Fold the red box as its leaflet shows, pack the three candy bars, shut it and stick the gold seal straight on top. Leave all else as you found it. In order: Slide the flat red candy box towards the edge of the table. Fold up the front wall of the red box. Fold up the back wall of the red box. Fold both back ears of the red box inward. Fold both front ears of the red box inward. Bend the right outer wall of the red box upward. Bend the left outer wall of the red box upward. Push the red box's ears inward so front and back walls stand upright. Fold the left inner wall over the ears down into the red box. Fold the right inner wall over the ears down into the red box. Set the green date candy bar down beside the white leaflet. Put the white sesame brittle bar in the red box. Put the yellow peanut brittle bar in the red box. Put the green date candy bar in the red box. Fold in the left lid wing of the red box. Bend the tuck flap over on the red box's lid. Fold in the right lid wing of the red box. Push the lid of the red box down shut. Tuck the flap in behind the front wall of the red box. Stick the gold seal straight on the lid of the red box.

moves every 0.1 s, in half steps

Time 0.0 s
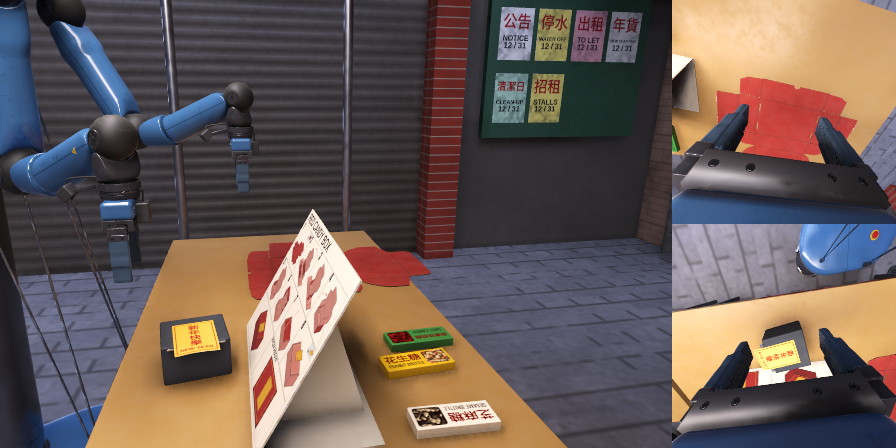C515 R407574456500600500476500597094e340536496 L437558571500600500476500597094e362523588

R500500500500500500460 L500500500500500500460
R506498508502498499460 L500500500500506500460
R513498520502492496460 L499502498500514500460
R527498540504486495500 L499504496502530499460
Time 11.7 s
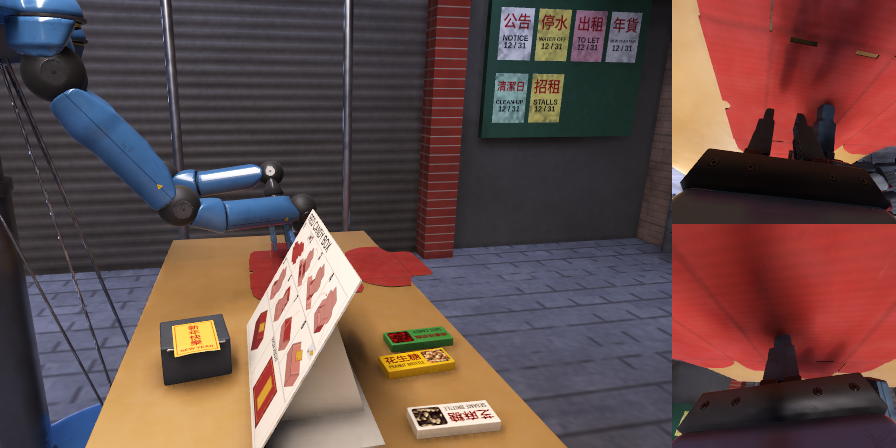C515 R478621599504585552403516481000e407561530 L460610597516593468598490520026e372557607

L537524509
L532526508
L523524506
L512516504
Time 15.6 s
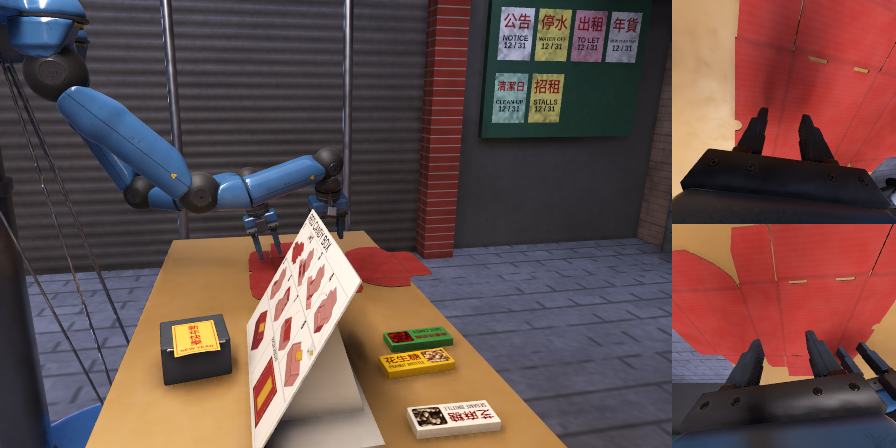C515 R495593571499595532405509470066e421551526 L451614595523597505595476519044e358567598

R559482395476490500528
R561482394476490500500
R561480394476490500500
R561480397476492500500
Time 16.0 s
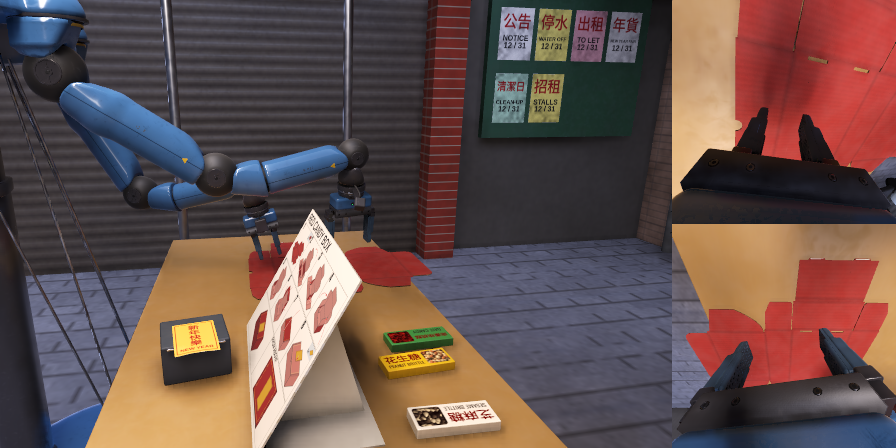C515 R508589548497599514408502461094e433539521 L450614595523597505595476519044e357567598

R553482407478492500500
R544484422482492498500
R532488444486494497500
R520492465492498498500
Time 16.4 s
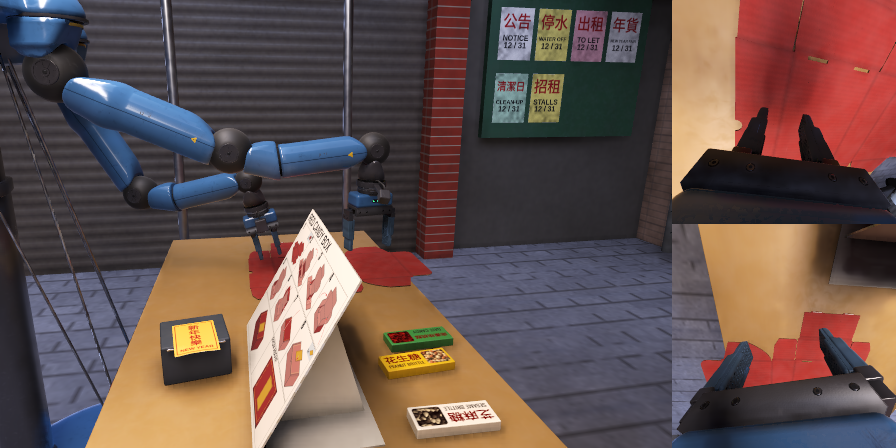C515 R518586530497600500410497456094e441526517 L451614595523597505595476519044e357567598

R509496484
hold
hold
R500500500
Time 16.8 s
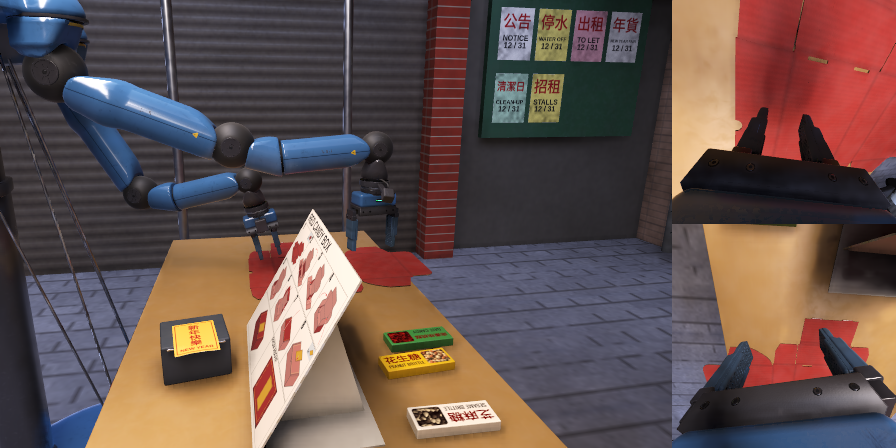C515 R519585528497600499410497456094e442524517 L450614595523597505595476519044e357567598

hold
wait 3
L497498499
L496496498
hold
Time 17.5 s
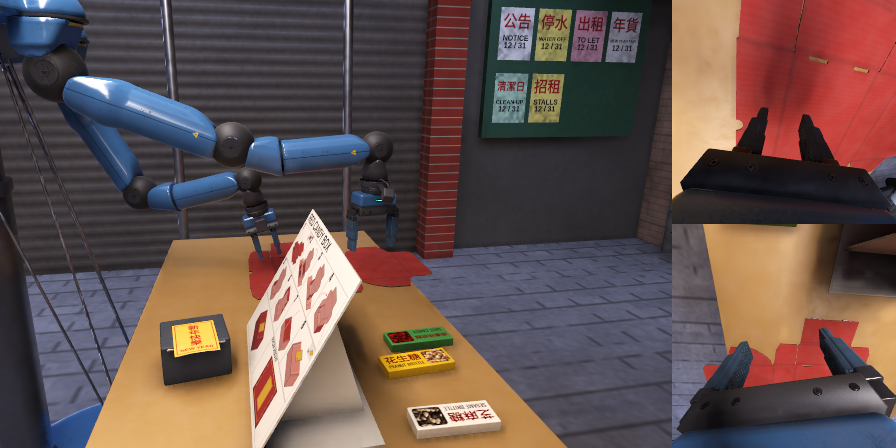C515 R520585528497600499410497456094e442524517 L450613595524597505595476519044e357567598

hold
hold
R492504513503500501460 L494498499498500501500
R483510528506502501460 L486496497498500504500
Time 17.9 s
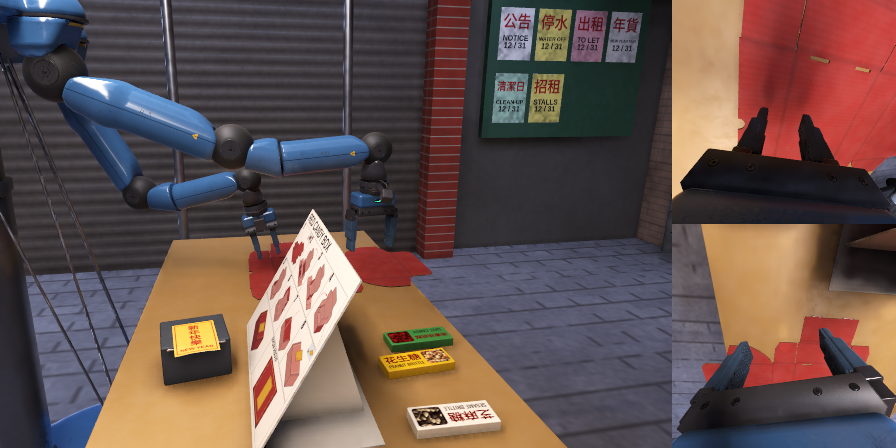C515 R518586530497600500410497456093e442525517 L449613595523597504595477520044e357567598

R470518552510504501460 L478494496498500508500
R457524572516506499460 L471494496498502511500
R446532592521508498460 L467496493498502511500
R439536603522510500460 L464500493498500511500
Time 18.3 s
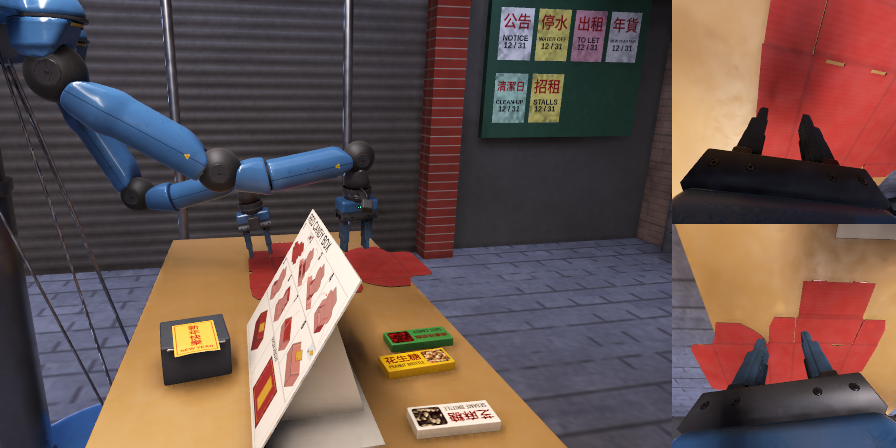C515 R509592547498599513408503461040e434538521 L443612593515599503597485519044e356568598

R436536606523510502460 L467508493498500511500
R436536606526510502467 L473518496498500508500
R437538607527510501500 L481524496
R437536607526510499500 L488526496
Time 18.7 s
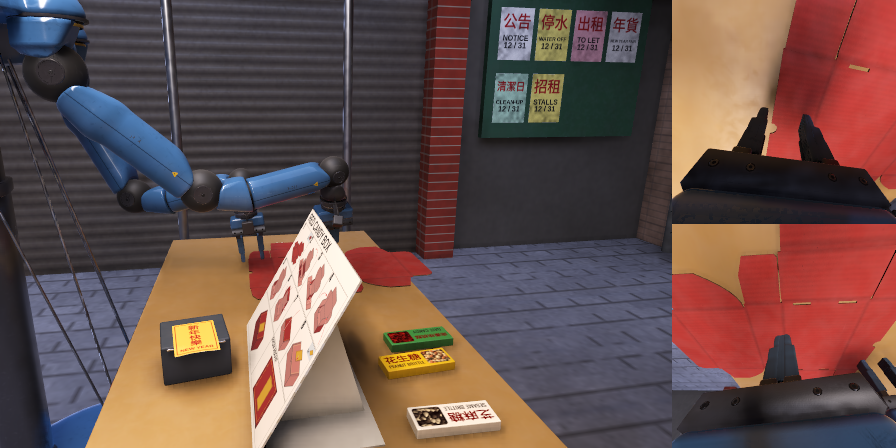C515 R495601571499595531405509470000e422551525 L437616593510599502598490519044e353569598

R439534606524510500500 L494522499
R439538603524510500500 L497518499
R446544592522508500500 L498514501
R455552576517508500500 L500512500
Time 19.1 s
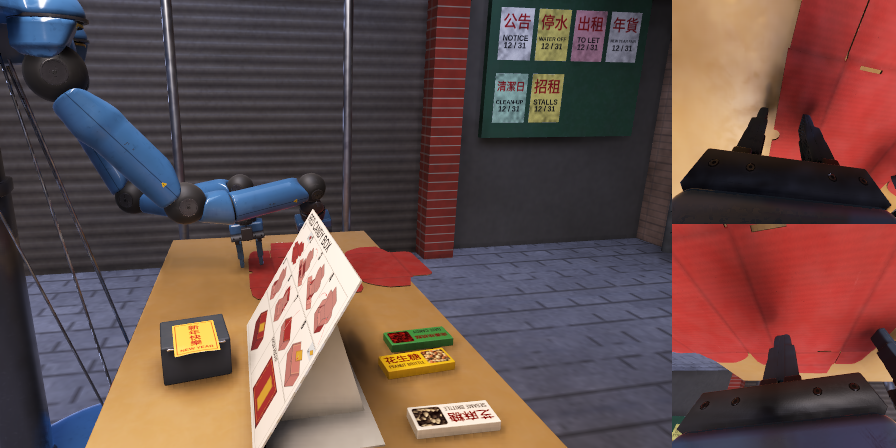C515 R482610593501588547403513478000e411559529 L437620593510599502598490519044e352570598

R469558554513506501500 L503512501
R481560532509502499500 L502512499
R492548513 L502510499
R498538501 L500508500
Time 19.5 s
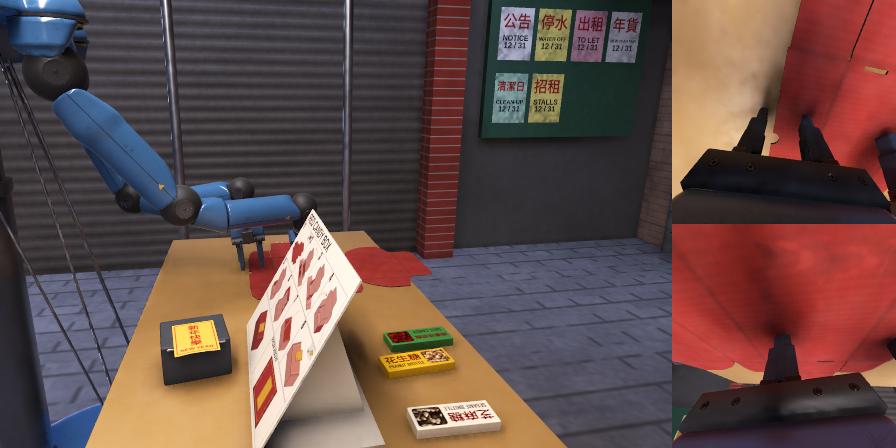C515 R478621599503586551403514481000e407561530 L437622592510599502598490519044e352570598

R500524500 L500508500
R499528498 L503510501
R499530498 L503510501
hold
hold
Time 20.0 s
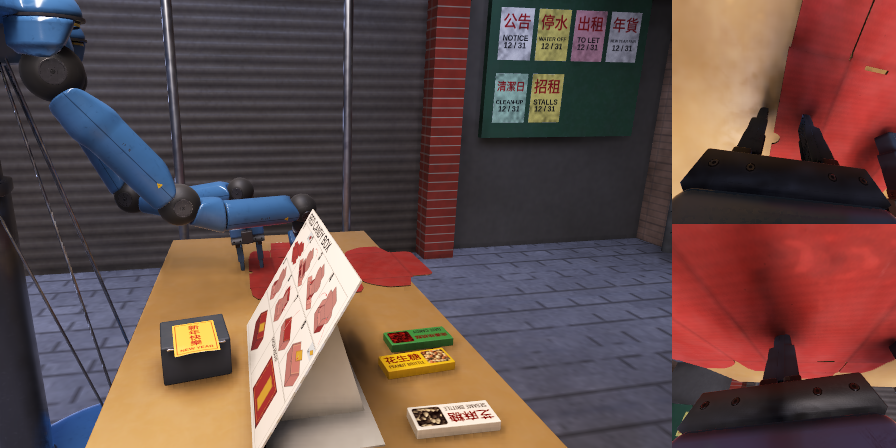C515 R478621599504585552403516481000e408561530 L437622592511599502598489519044e352570598

L511510502498500504500
L522510504497500507500
L531510506499500506500
L533510507
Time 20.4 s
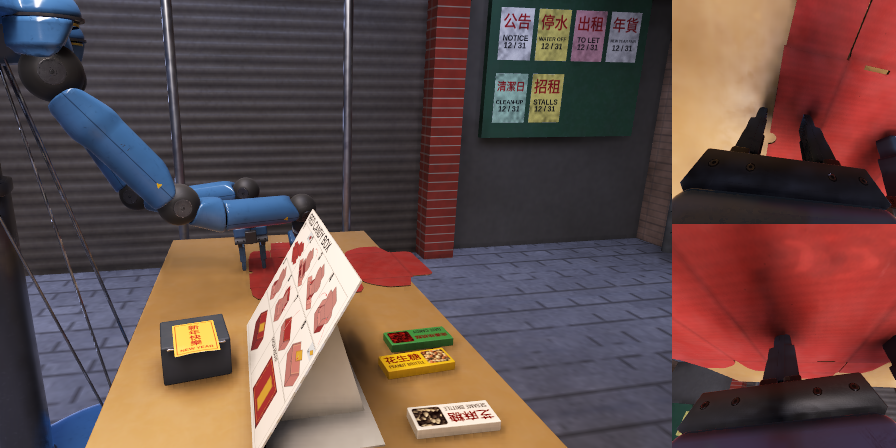C515 R478621599504585552403516481000e408561530 L439622593506600501598494520045e357567598

L532510508500500500500
R499530498 L530512509500500500500
L527512508
R494530499497500507500
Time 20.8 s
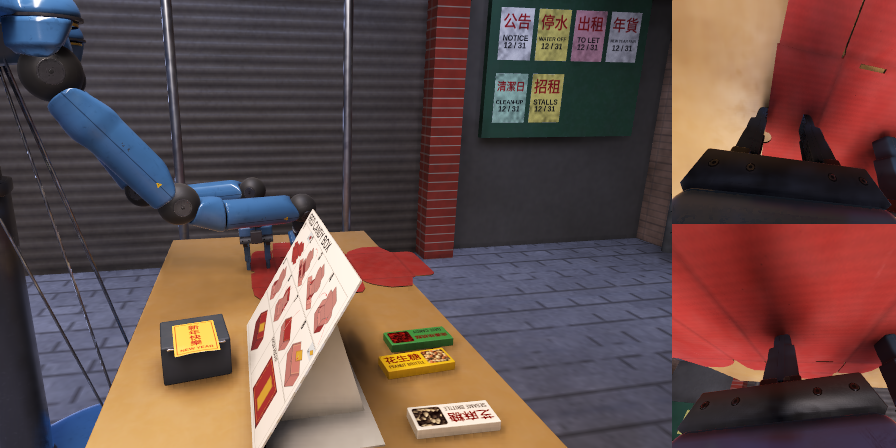C515 R479621599505585552403517482000e408560531 L442622593504600501598496519046e361565598

L521512505
hold
hold
L519508504502500492500
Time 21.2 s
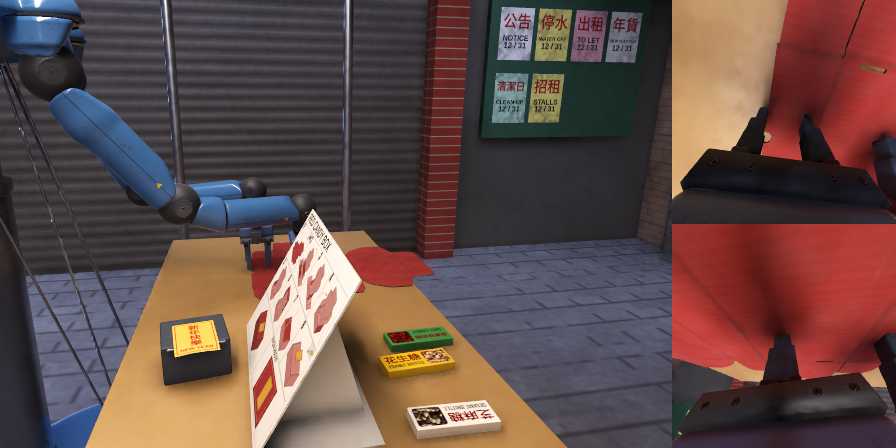C515 R479621599505585553403517482000e408561530 L442622593503600501598496519046e361565598

L520504501501500487500
L520500501501500487500
L518496502
R493530500 L518494502
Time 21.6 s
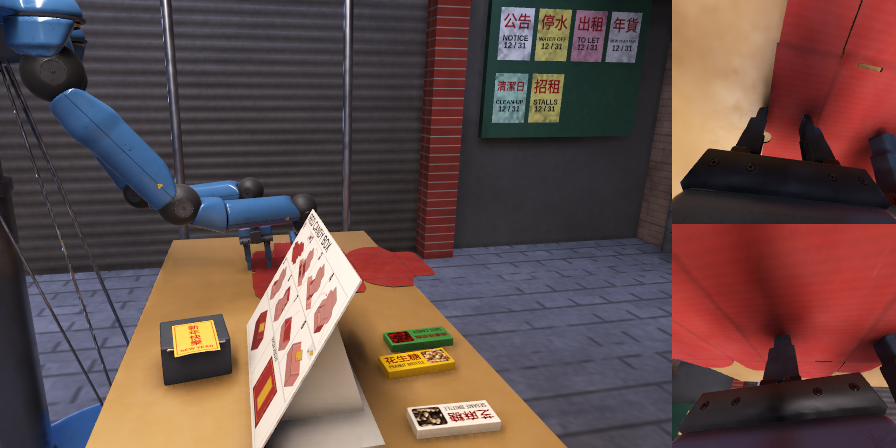C515 R479621599505585552403516482000e408561530 L442622593508600502598492519046e359566598

L516490502
L516486502500500493500
L518484502502500492500
L518480502502500489500
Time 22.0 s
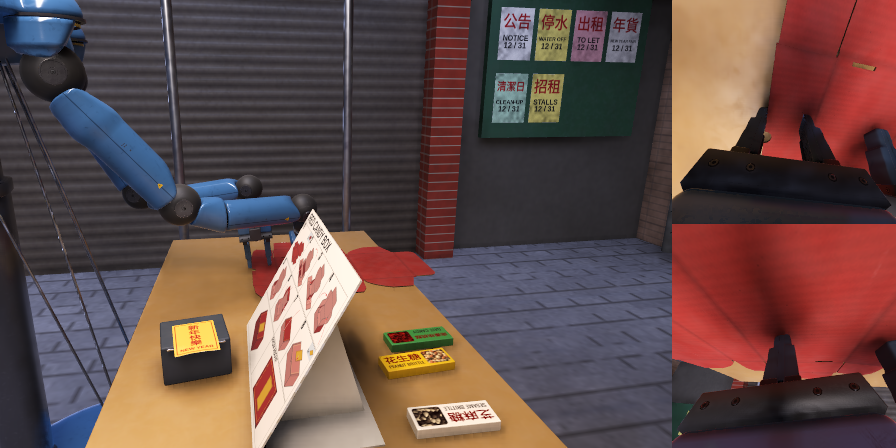C515 R479621599505585552403516482000e408561530 L442620593510599502598490518046e358567598

L521478503501500487500
L521478503501498487500
L524476503501498487500
L522478504502500489500
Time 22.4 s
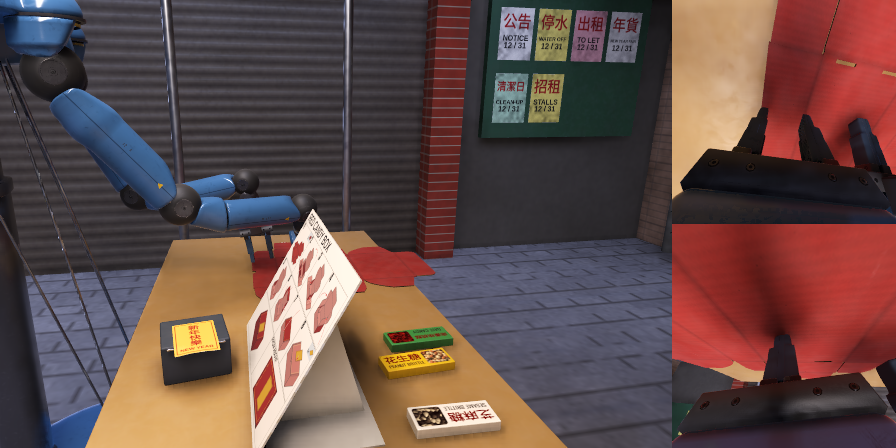C515 R479621599504585552403516482000e408561530 L445615593518598503597482519044e356568598

L515484504502500489500
L512486504502500492500
L512490504501500494500
hold
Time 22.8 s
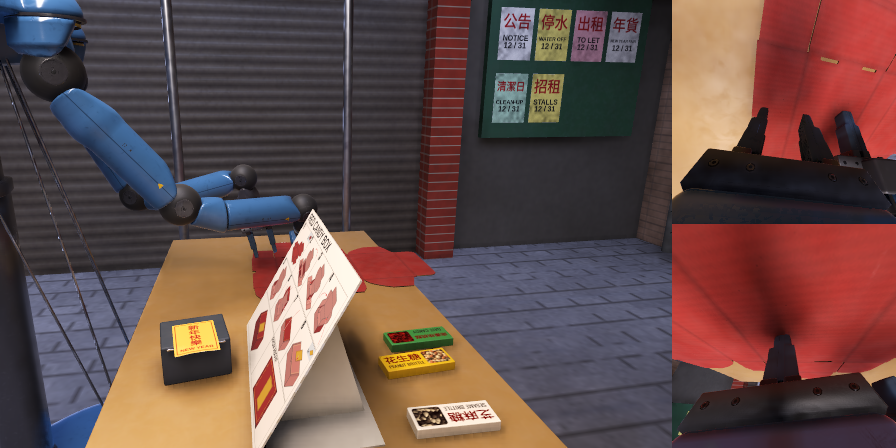C515 R479621599504585552403516482000e408561530 L447611594524597505595476519044e356568597

hold
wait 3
L505504504
L507506503
hold
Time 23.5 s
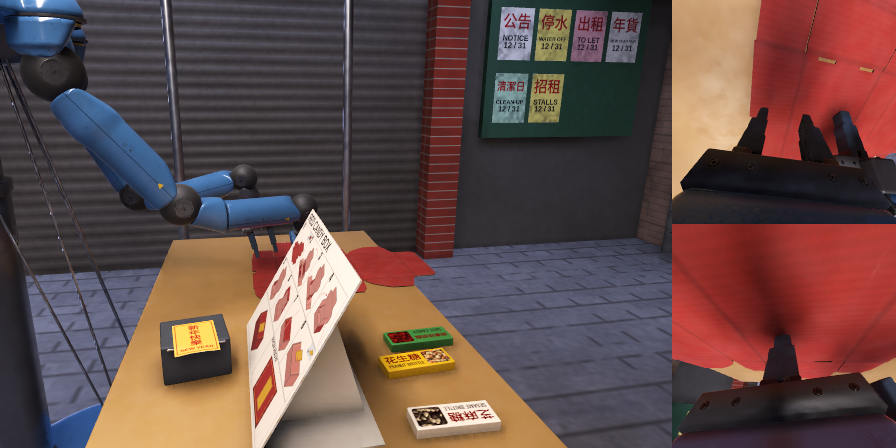C515 R479621599504585552403516482000e408561530 L448611594524597505595475519044e356568598

L504502502
hold
L504502502498500501540
R490518499 L502500503498498501540
R490504499498498504540 L503498508498492501540
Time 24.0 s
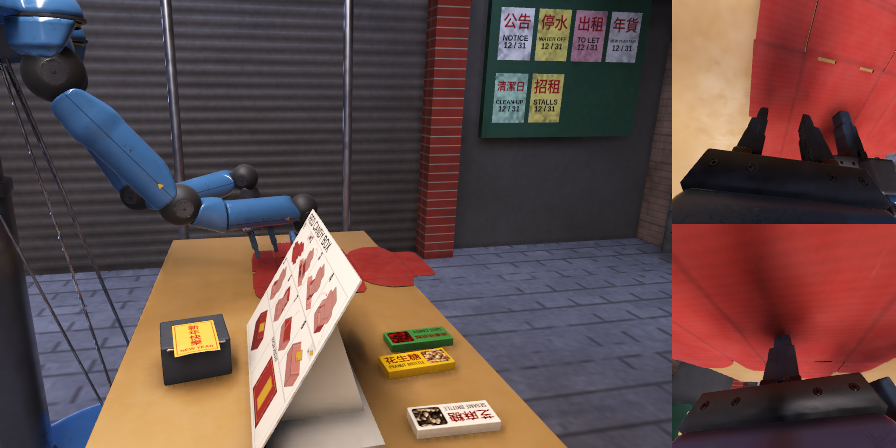C515 R479621599504585552403516482000e408561530 L448611594524597504595476519044e356568598

R490492492496504505540 L500494514497482502540
R492486481494512506540 L496490519495470503540
R492476462494524509540 L493492526493458504530
R487468441492538513540 L492496534490446507500
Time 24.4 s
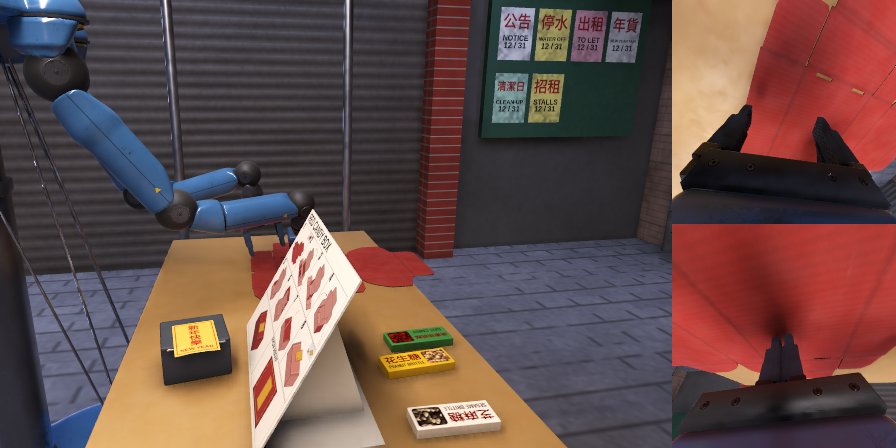C515 R477618595505587549401511491011e404564528 L448610599520598506589479541093e357567599

R481468426490552517540 L491498537488440508500
R477472419486562519540 L494500538488440508500
R473482417484566523540 L492502539490440507500
R471492418484568523539 L491504540490440507500
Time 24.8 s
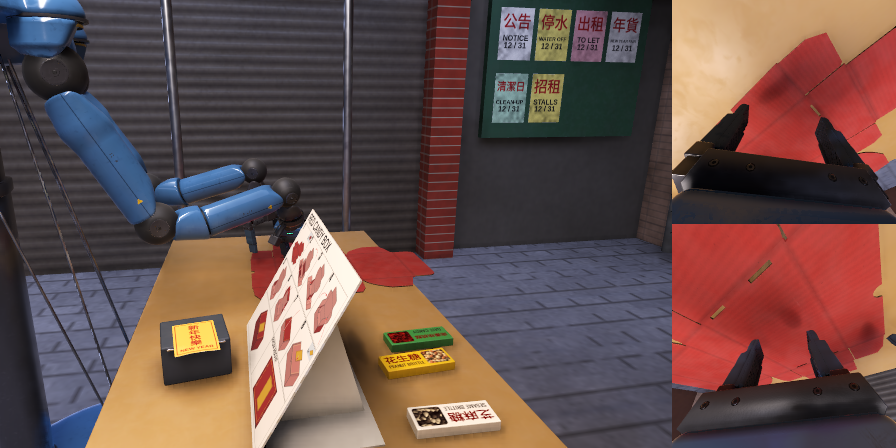C515 R472612578511592536406498535069e395570521 L446610607512599504562489578094e360565602

R468500420484568523500 L491506540487440506500
R466504424484568523500 L490508543487438506500
R464504425484568523500 L490510543490438507500
R464504425484568523500 L490512543490440507500
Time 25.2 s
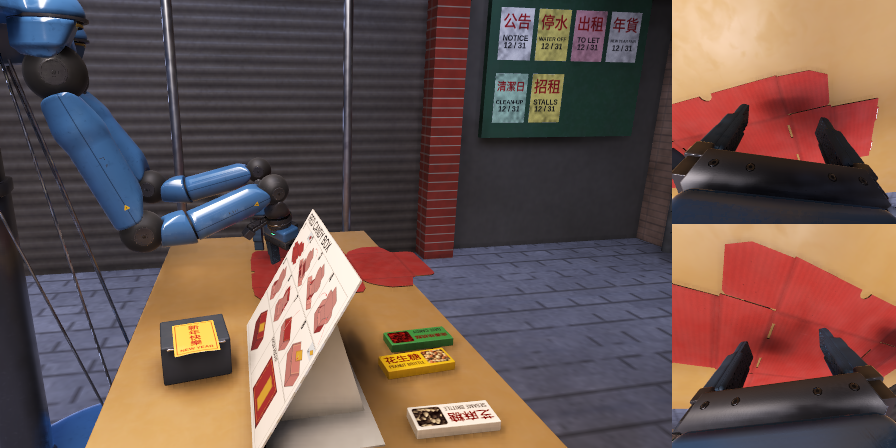C515 R465612561510598520437491577094e388573517 L444612617506600500519499598094e362564607

R468510430485562520500 L490518538490446507500
R471516442486554519500 L492524532492456506500
R477526458490540514500 L496528522495468503500
R485534474494524509500 L498532511497480502500
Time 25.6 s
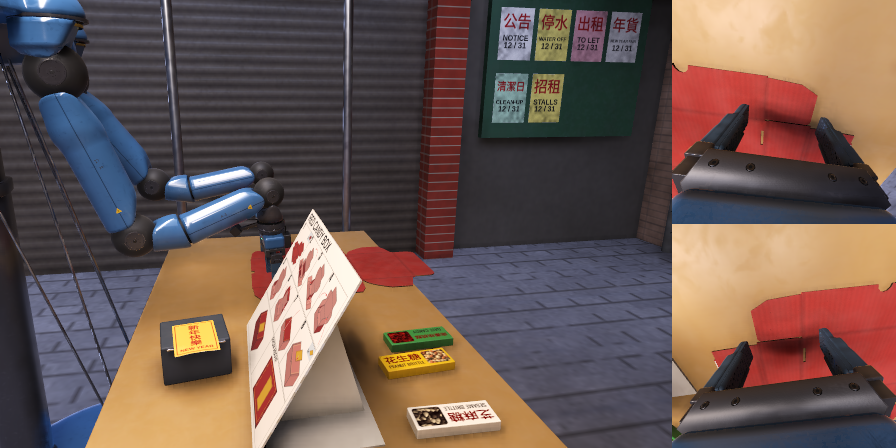C515 R459615548502600508474493596094e385575514 L443617624503600495485506599094e363563611

R491534487496514505500 L499532503498490501500
R496530498 L499526498
R499524503 L501518497
R499514503 L499512498
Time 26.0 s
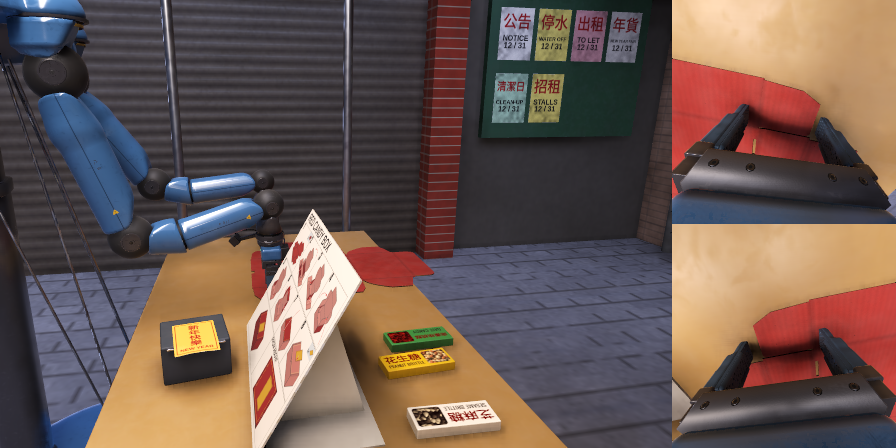C515 R457622547500600506481494598094e384575514 L442622624502600494480506598094e363563611

R499508506 L501510494
R497506514 L503510486
R496506522 L504508478
R496504522 L505508475
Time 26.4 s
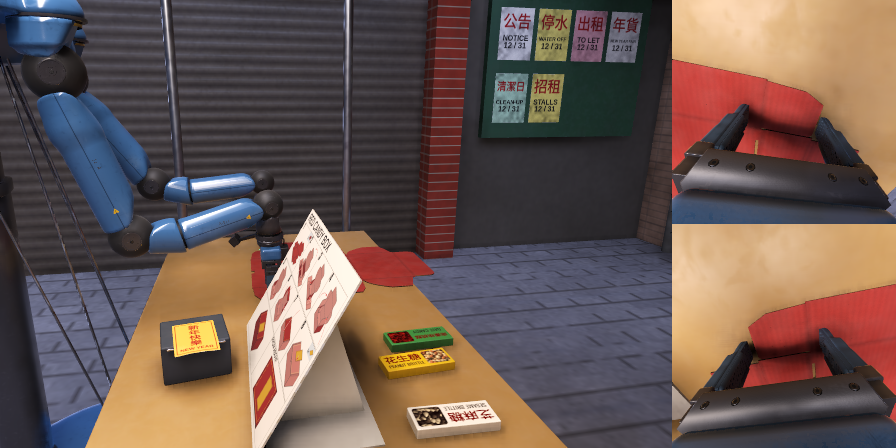C515 R457622549501600505481496598094e384575515 L443622622502600496480504598094e363563610

R498504516 L504508481
R499504510
hold
hold
R492504510 L497506485
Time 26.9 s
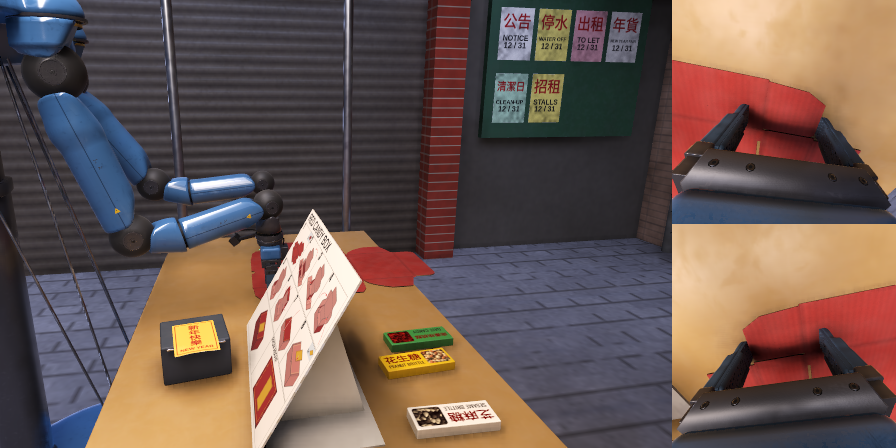C515 R457623549501600504481497598094e384575515 L443622622502600497480503598094e363563610

R486504507 L489506483
R472504505 L476506482
R459504504 L462506480
R443504502 L447506478
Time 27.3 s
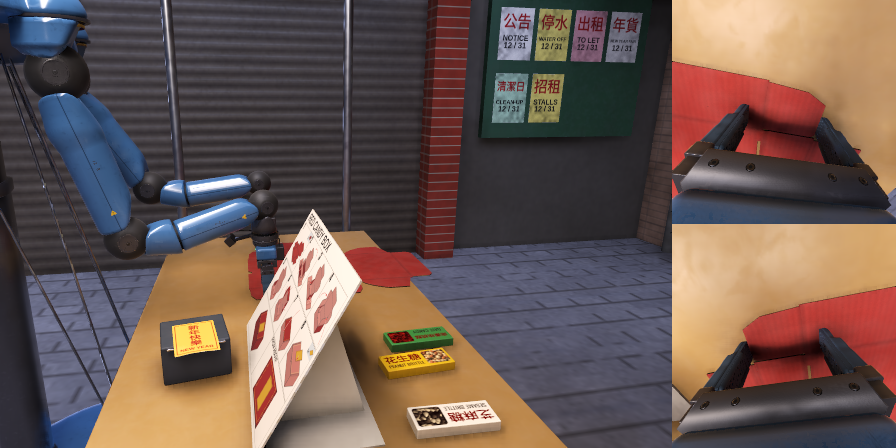C515 R453623549502600503480497598094e380576513 L439622621503600498481503598094e358566609

R435504500 L437506478
R428502500 L429506478
R422504499 L424506476
R422504499 L424506476
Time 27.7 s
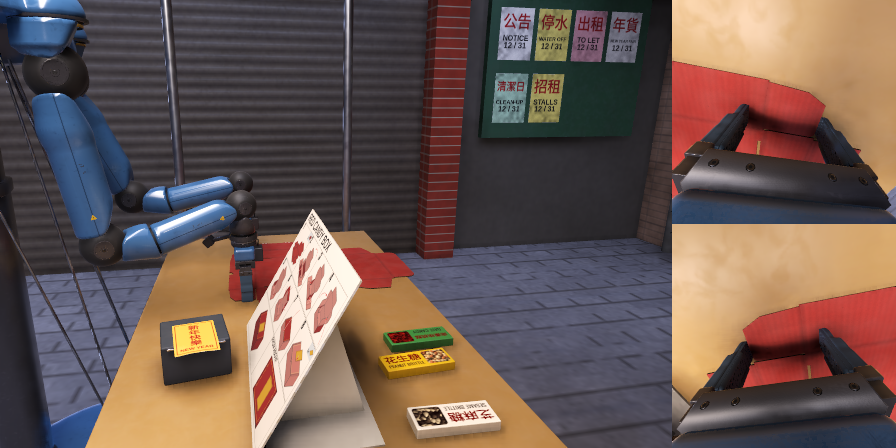C515 R439623546502600504480497598094e368578508 L425622619504600497481503598094e345573607

R420504499 L421506476
R420502499 L421506476
R421502498 L421506476
R422502499 L424506476
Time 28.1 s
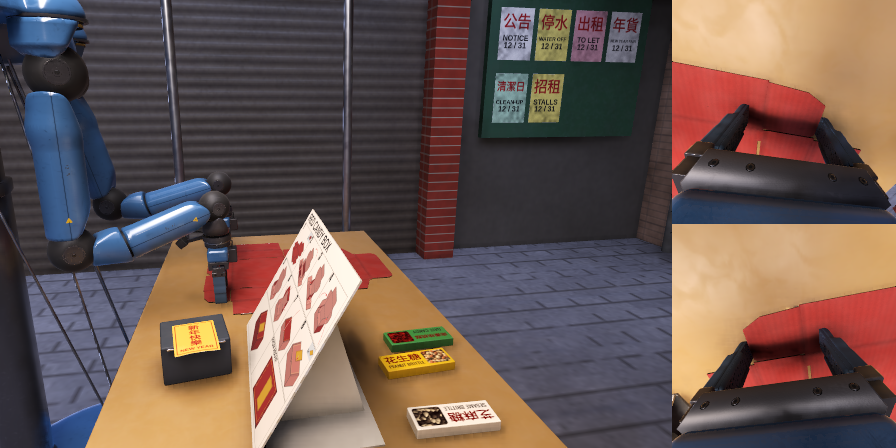C515 R423623544502600503480497598094e355579501 L409622616504600498481503598094e330577604

R424502498507498503500 L422506478
R424502498 L422506478
R421502498 L419506477492498503500
R420502499 L422506478
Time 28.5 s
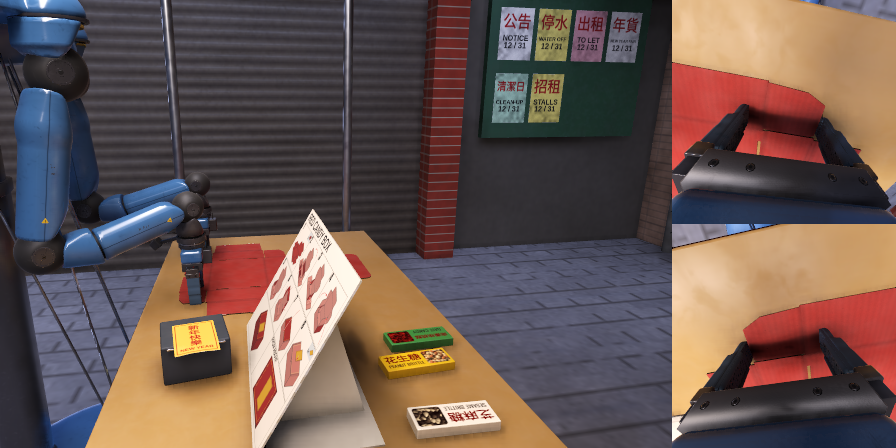C515 R408623542502600504479497598094e344577492 L394622614504600498481503598094e314579601

R421502498 L422506478
R430502499 L427506477
R435502500 L433504480
R445502501 L444504482
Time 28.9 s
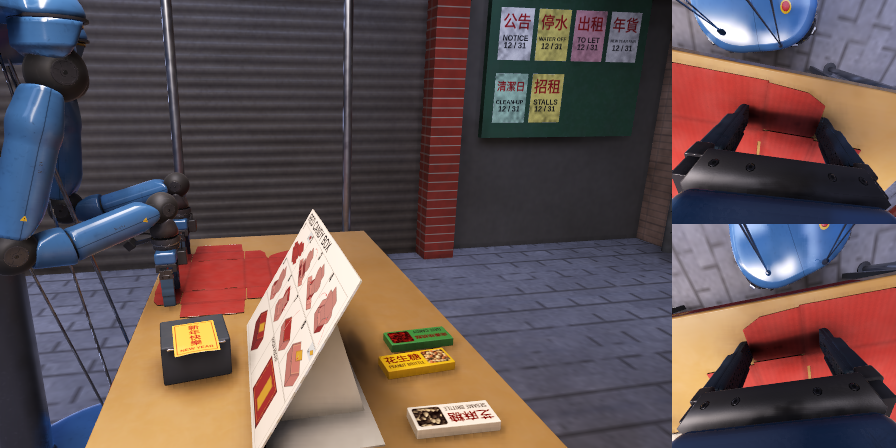C515 R393623539502600503479497598094e337573480 L379622612504600498481503598094e299578598

R456502503 L457504483
R467502505 L469504487
R476502504 L478504488
R485498496 L484502498
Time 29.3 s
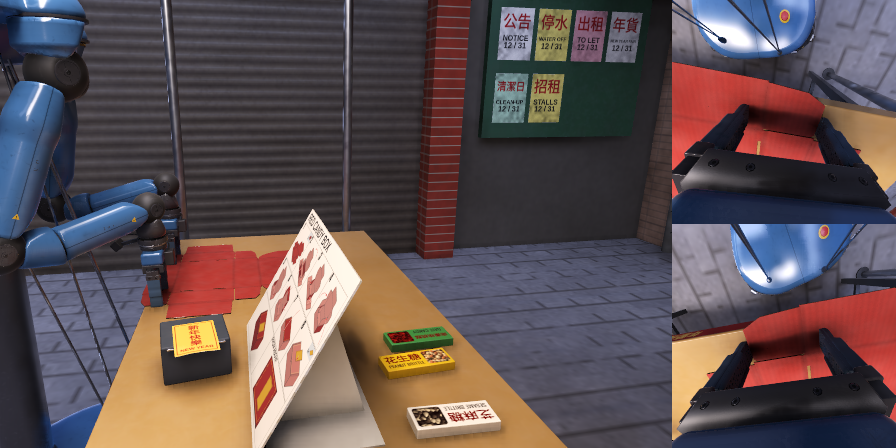C515 R387623538502600504479497598094e336571474 L373622611503600497480504598094e293577597

R489494488 L487500509
R495494489504502502500 L490500509496500501500
hold
hold
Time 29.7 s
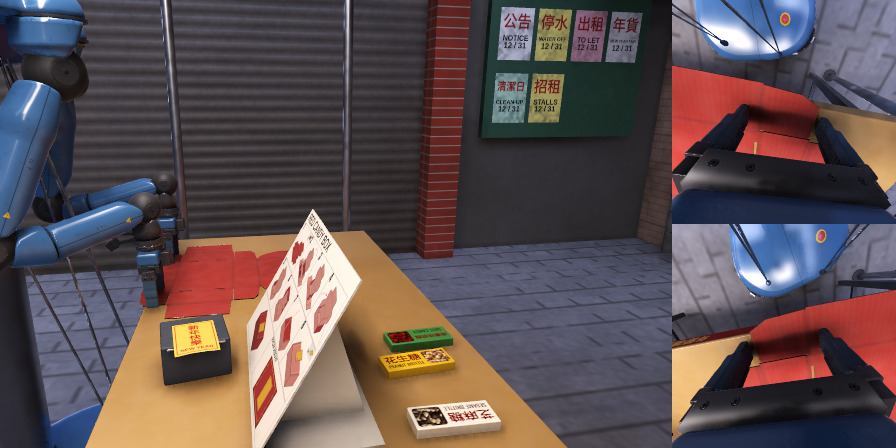C515 R385622536500600506480494598094e332569473 L371622612503600495481506598094e293577596

hold
hold
hold
R504490502499498498500 L499490503
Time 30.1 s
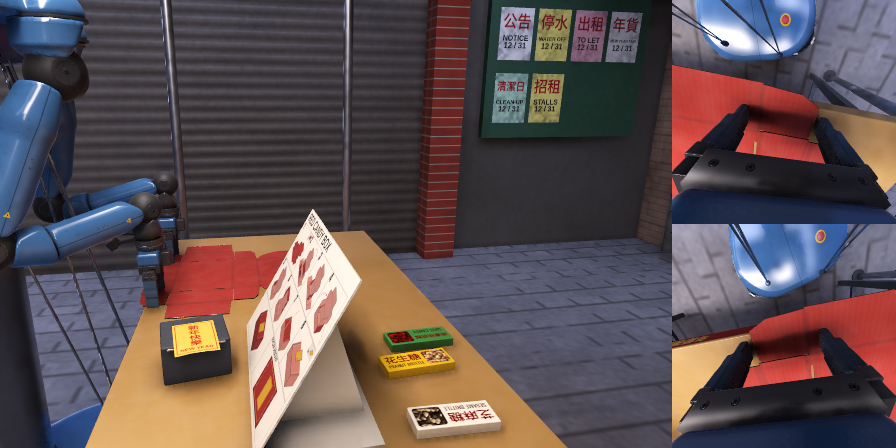C515 R386622537500600507480494598094e332569473 L371622612503600495481506598094e293577596

R509480506501494497460 L502480503502504499460
R522474522505484497460 L510472501507514496460
R537474540507474493460 L514468496513526494460
R554480562509460489460 L520470491520538491500
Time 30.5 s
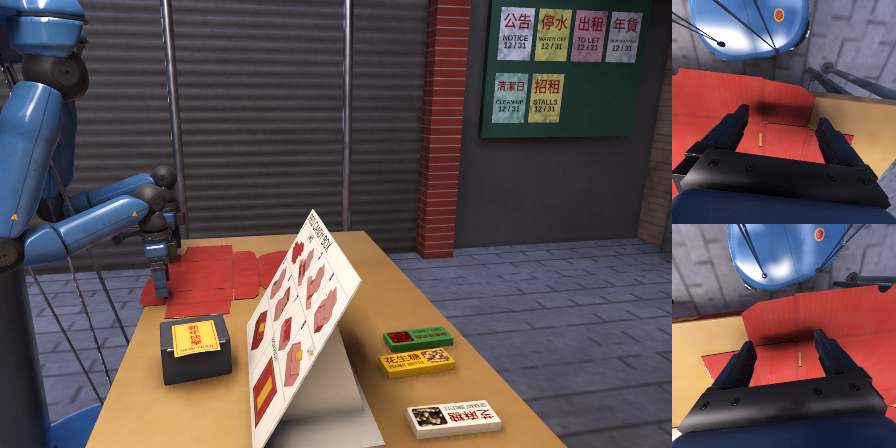C515 R390617541503600510468492595074e336572478 L373616612505600499491501600094e293577597

R565488579511448488460 L528476488525550488500
R572494589514442486460 L532482486530556487461
R574498595515438483460 L532484483532558486500
R575500597515438483460 L533484480530560484500
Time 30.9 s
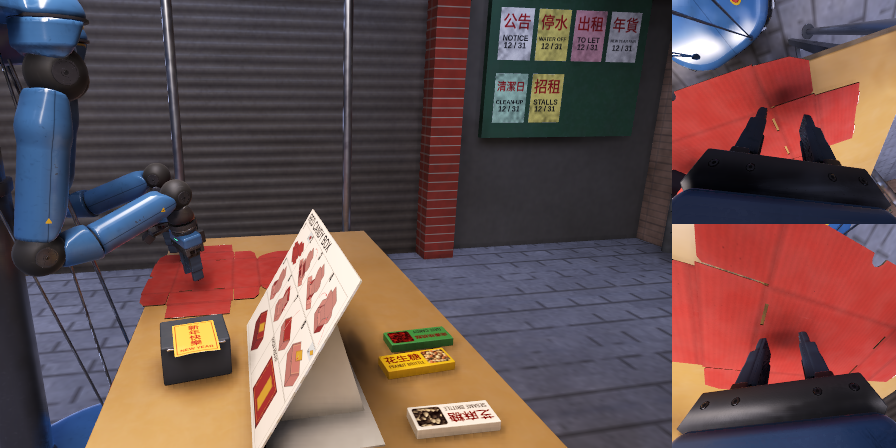C515 R406615560507597521430489571034e348577492 L379612609518597517531478592044e292577602

R573498598516438484466 L533484480529560485500
R572498596516438484500 L532484479529560485500
R572498596515438483500 L533484478530558484500
R572500596515438483500 L530486480527552487500
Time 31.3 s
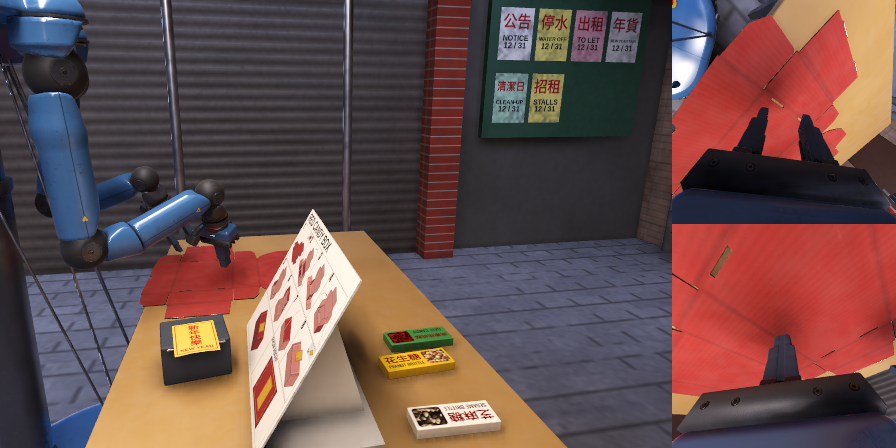C515 R422615582505593535405494530000e363579508 L387608604539588525564454562044e288576606

R570500597516438484500 L525488483522544490500
R569498596516438484500 L518490488516532492500
R569498591515440483500 L512494492510520493500
R562498581514446486500 L505498497
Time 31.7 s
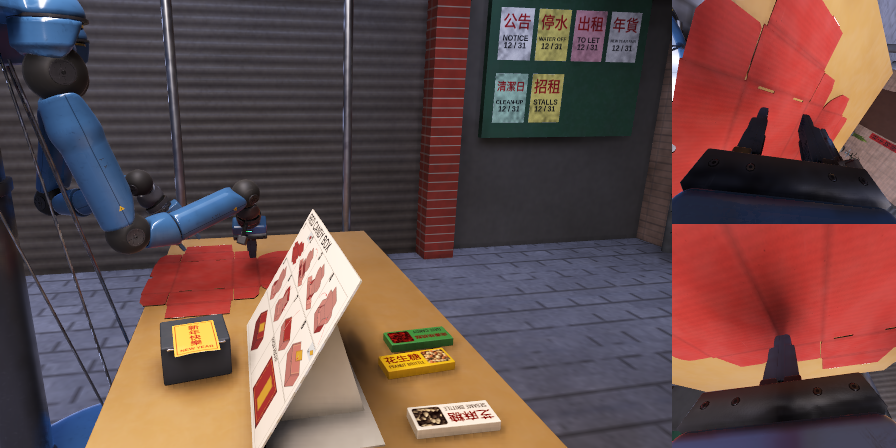C515 R438615603496589546402505483000e381574523 L391606601551582525573443537044e286575609

R551498569511454488500 L502500499500502500500
R536500550508466490500
R521500532506480494500 L499500498500500500500
R509500513503492498500
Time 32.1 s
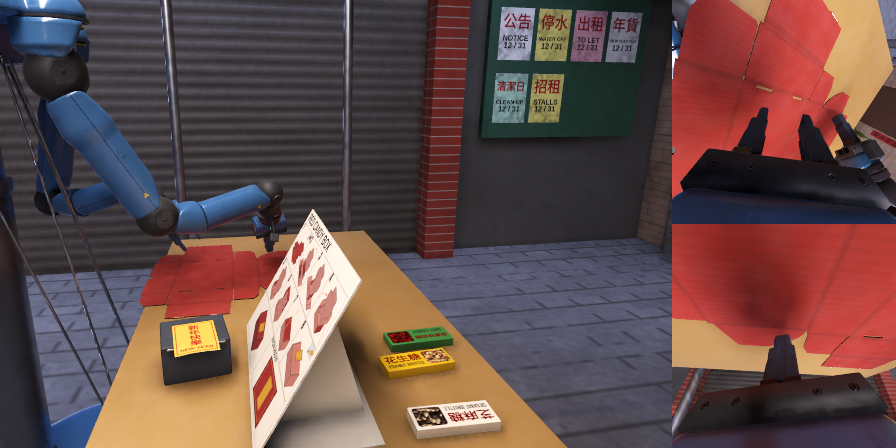C515 R447615615489586550410513458000e393568533 L391606601551582525574443536044e286575609

R501500502502498499500
hold
hold
R500500500
hold
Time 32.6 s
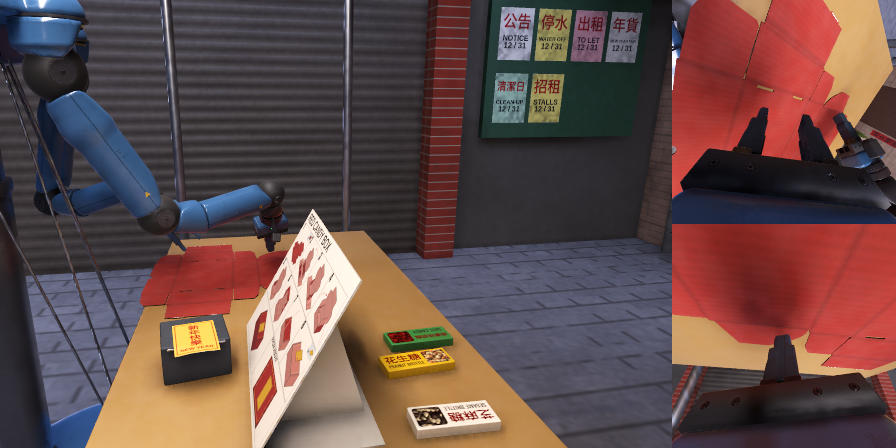C515 R447615615489586550411514457000e393567533 L391606601551582525574443536044e286575609

L497498499
L496496498
hold
hold
hold
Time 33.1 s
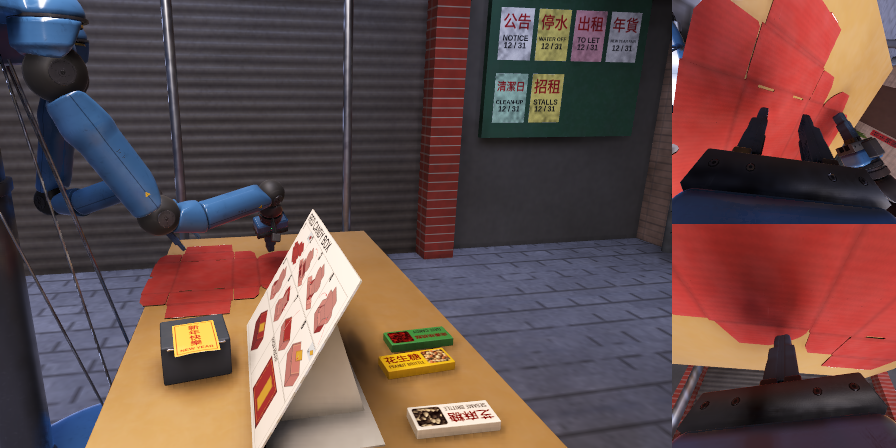C515 R447615615489586550411514457000e393567533 L391606600551582525574443536044e286575609

R500492500e501492502 L500492500e500492500
R500476500e501476502 L500476500e500478500
R500460500e501464502 L500460500e500464500
R500452500e501458502 L500452500e502460499
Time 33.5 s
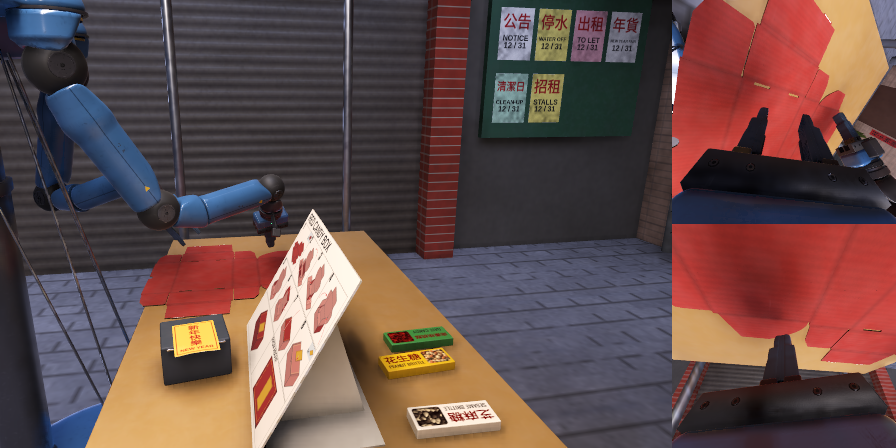C515 R447610615489586550411514457000e393563533 L391601601552582525574443536044e286570609

R499452498e501458502 L500452500e502460499
R499456498e500460500 L500456500e500460500
R500464500e500460500 L500462500e498460501
R500476500e500462500 L500476500e497462502
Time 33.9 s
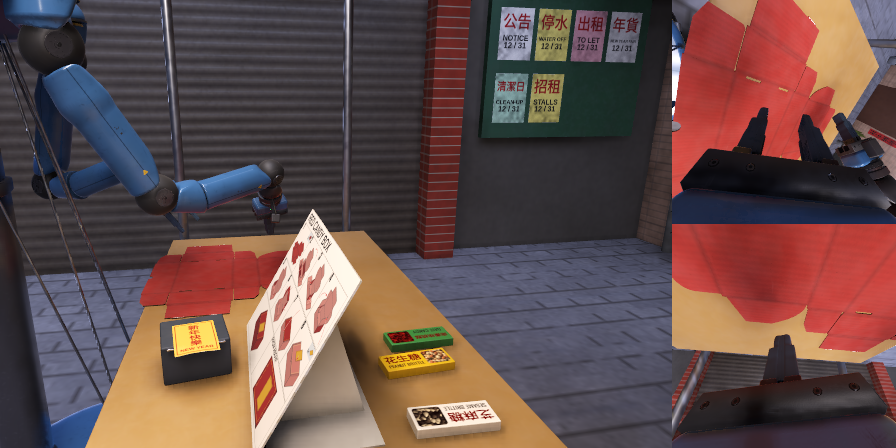C515 R447600615489586550411514457000e393554533 L391591601552582525574443536044e286561609

hold
hold
hold
hold
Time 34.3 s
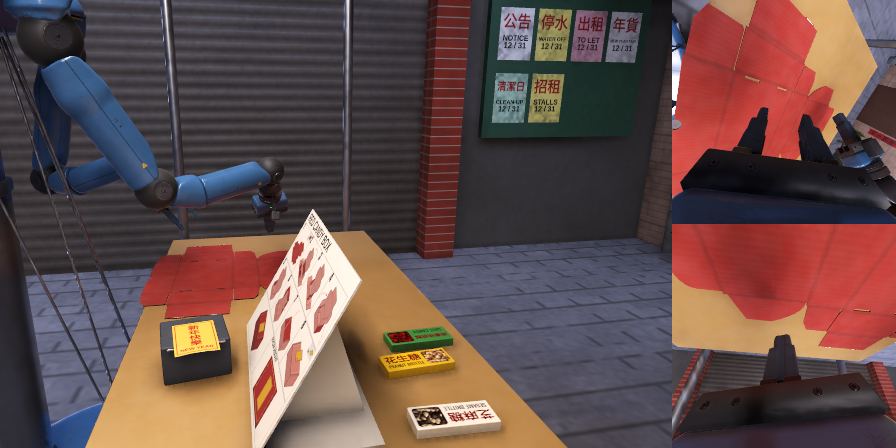C515 R447599615489586550411514457000e393551533 L391590601551582525574443536044e286559609

hold
B499501498
B493506491
B484513479
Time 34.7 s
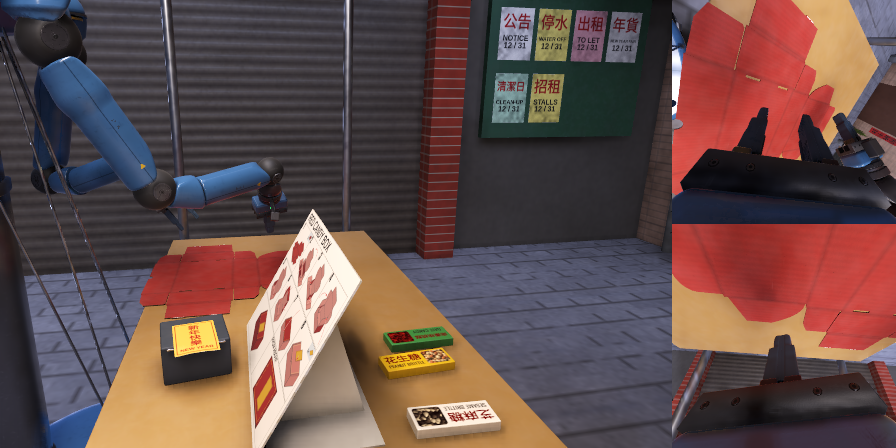C515 R447599613490586551410514459000e392551533 L390590600552582524575443535044e285559610

B475521467
B469526458
B465529454
B464530453
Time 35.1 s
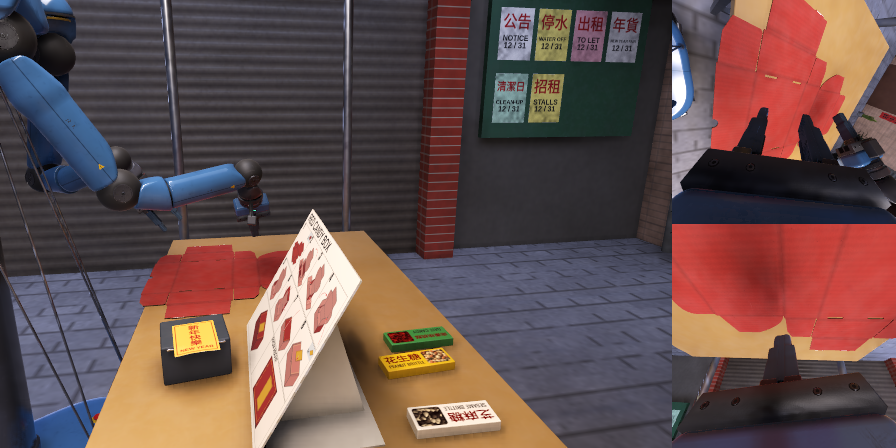C515 R436598601497586551405514471000e374551528 L378590595555582517578443525044e277559618

B467528456
B473523462
B480517471
B489509483
